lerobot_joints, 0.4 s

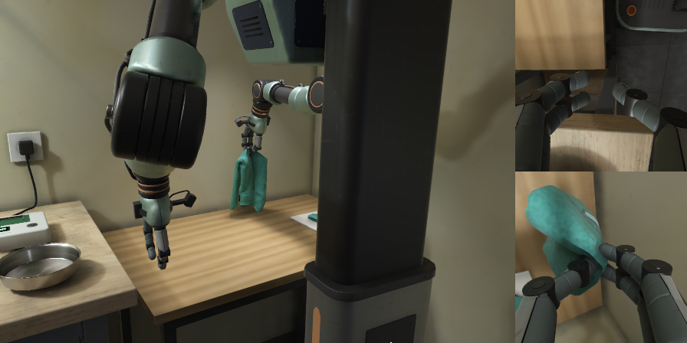R joints 36 -7 59 -5 -69 -2, 702 -162 247, 44 4 -90, 90 8 44, 0, tips 0 -8 145, 12 5 148, -12 4 147. L joints -45 18 125 15 -70 10, 209 277 142, 14 -5 -99, -99 1 -14, 22, tips 0 20 145, 12 -19 147, -12 -19 146. Torso joints 909. Base. Camera -580 445 520, 87 -43 -24, -44 -90 1
{"right_j1.pos": 36.1, "right_j2.pos": -7.4, "right_j3.pos": 59.1, "right_j4.pos": -5.3, "right_j5.pos": -69.3, "right_j6.pos": -1.5, "right_grip.pos": 0, "right_thumb_x.pos": 0.0, "right_thumb_y.pos": -8.3, "right_thumb_z.pos": 144.7, "right_index_x.pos": 11.5, "right_index_y.pos": 5.4, "right_index_z.pos": 147.5, "right_middle_x.pos": -11.5, "right_middle_y.pos": 4.3, "right_middle_z.pos": 146.5, "left_j1.pos": -45.3, "left_j2.pos": 18.5, "left_j3.pos": 125.4, "left_j4.pos": 14.8, "left_j5.pos": -70.4, "left_j6.pos": 9.8, "left_grip.pos": 18, "left_thumb_x.pos": 0.0, "left_thumb_y.pos": 20.4, "left_thumb_z.pos": 145.3, "left_index_x.pos": 11.5, "left_index_y.pos": -19.3, "left_index_z.pos": 146.5, "left_middle_x.pos": -11.5, "left_middle_y.pos": -18.8, "left_middle_z.pos": 146.4, "t1.pos": 909.4, "forward.pos": 0.0, "left.pos": 0.0, "turn_left.pos": 0.0}

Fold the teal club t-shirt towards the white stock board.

{"right_j1.pos": 22.2, "right_j2.pos": -7.9, "right_j3.pos": 74.8, "right_j4.pos": -5.8, "right_j5.pos": -69.2, "right_j6.pos": -3.4, "right_grip.pos": 0, "right_thumb_x.pos": 0.0, "right_thumb_y.pos": 19.1, "right_thumb_z.pos": 127.3, "right_index_x.pos": 11.5, "right_index_y.pos": -19.7, "right_index_z.pos": 133.7, "right_middle_x.pos": -11.5, "right_middle_y.pos": -17.1, "right_middle_z.pos": 134.2, "left_j1.pos": -45.2, "left_j2.pos": 18.5, "left_j3.pos": 125.3, "left_j4.pos": 14.8, "left_j5.pos": -70.5, "left_j6.pos": 9.8, "left_grip.pos": 18, "left_thumb_x.pos": 0.0, "left_thumb_y.pos": 20.8, "left_thumb_z.pos": 145.5, "left_index_x.pos": 11.5, "left_index_y.pos": -19.9, "left_index_z.pos": 146.7, "left_middle_x.pos": -11.5, "left_middle_y.pos": -18.9, "left_middle_z.pos": 146.4, "t1.pos": 909.4, "forward.pos": -0.1, "left.pos": 0.2, "turn_left.pos": 0.0}
